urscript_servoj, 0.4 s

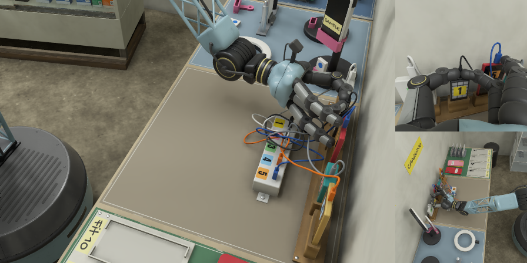R joints -30 77 -32 71 47 -45 90, 1110 97 135, 97 -26 -1, -26 -97 1, 0, tips 0 -14 159, 30 95 176, 0 10 161, -30 95 176. Torso joints 522. Camera 1022 -598 721, -23 64 -73, 94 33 -1
servoj([-0.5245, 1.3415, -0.5609, 1.2384, 0.8124, -0.7770, 1.5690])
rq_move(254)
set_thumb([0.000, -0.014, 0.159])
set_index([0.030, 0.095, 0.176])
set_middle([0.000, 0.010, 0.161])
set_ring([-0.030, 0.095, 0.176])
set_torso([0.522])

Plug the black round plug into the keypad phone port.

servoj([-0.5205, 1.3582, -0.5556, 1.2252, 0.8194, -0.7801, 1.5640])
rq_move(255)
set_thumb([0.000, 0.008, 0.142])
set_middle([0.000, -0.024, 0.134])
